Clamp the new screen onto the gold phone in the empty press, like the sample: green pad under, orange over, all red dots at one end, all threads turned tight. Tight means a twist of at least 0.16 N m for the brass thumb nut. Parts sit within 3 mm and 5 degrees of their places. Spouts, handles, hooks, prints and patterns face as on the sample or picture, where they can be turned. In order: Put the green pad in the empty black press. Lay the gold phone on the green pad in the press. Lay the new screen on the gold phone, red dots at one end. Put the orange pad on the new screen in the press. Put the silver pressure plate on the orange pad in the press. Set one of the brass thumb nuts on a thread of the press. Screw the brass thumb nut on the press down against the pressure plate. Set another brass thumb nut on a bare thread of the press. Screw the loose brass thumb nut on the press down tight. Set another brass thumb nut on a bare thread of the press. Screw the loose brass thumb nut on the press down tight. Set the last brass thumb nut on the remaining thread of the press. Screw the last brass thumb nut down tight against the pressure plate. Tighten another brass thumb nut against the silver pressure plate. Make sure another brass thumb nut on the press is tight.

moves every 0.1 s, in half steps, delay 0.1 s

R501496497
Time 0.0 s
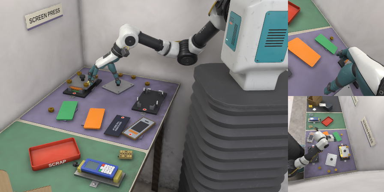C530 R464641525500600500401500489096t515488623i521606624m504606625r487607622l472604602e557616559

B500504500
B500514500
B500522500
B500520500
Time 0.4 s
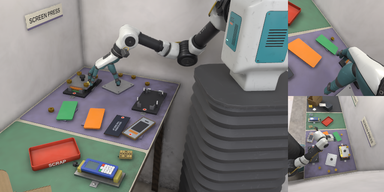C530 R465641521500600499401500489096t515488623i521606624m504606625r487607622l472604602e558617554

R503496492
hold
hold
hold
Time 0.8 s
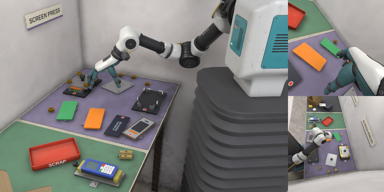C530 R465641517500600500401500489096t515488623i521606624m504606625r487607622l472604602e558616552

hold
hold
hold
hold
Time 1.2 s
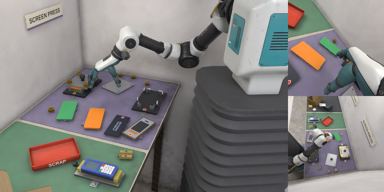C530 R465641518500600500401500489096t515488623i521606624m504606625r487607622l472604602e558617552

hold
hold
R502496499
Rr500497501
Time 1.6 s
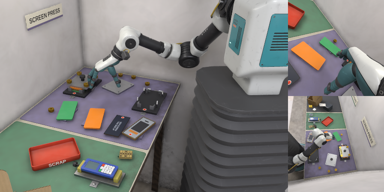C530 R465641518500600500401500489096t515488623i521606624m504606625r487607622l472604602e558616552

Ri501500500m501500500r500476499l501488505
Ri502500500m502500500r501442481l504457504
R501498497i502500500r502440455l507438480
Rr503463450l506451456
